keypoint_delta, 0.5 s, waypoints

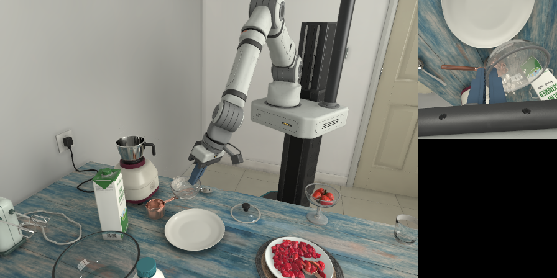R -42 433 708, -42 91 4, -53 -21 -82, 5. Camera 586, 0 39 92, 100 -1 0

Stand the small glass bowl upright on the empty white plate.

R529587478494497499499500506
